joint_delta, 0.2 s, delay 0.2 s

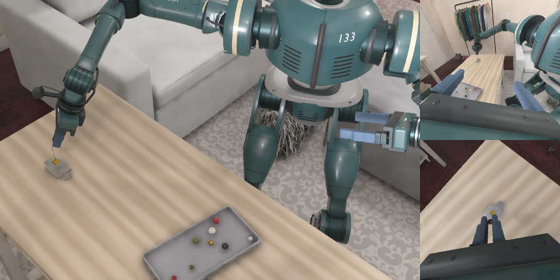R joints 23 97 -36 93 -109 66 71, 387 -644 115, 20 -39 -90, -90 -45 0, 10. L joints 43 34 -12 111 -59 87 -57, 377 102 335, -20 -95 -24, -90 28 -33, 110. Torso joints 284. Base. Camera 1274 7 1119, -69 -18 -70, -25 97 0

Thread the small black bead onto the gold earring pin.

R497506490489510482484497 B500500500
